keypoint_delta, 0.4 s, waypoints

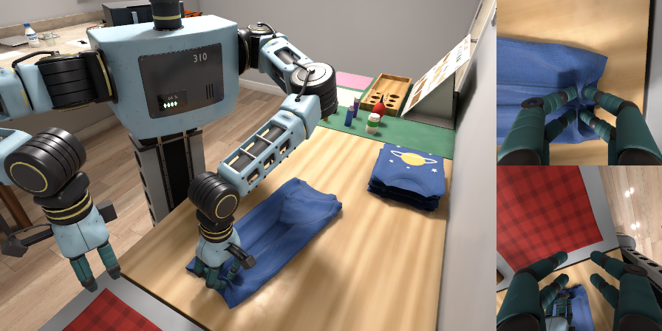R -252 443 319, 0 100 0, -61 0 80, 30, tips 18 -23 131, 19 23 131, -19 24 131, -19 -23 131. L -58 567 392, 0 100 0, -68 0 -74, 4, tips 19 12 128, 19 -8 127, -19 -10 128, -19 9 128. Base. Camera 584, 0 58 81, 100 0 0

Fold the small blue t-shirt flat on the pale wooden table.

R500500500497501503503501496i500501500m500500500r500499500 L500503500490499490508499509t500505503i500491504m500493502r500508503 B500500500
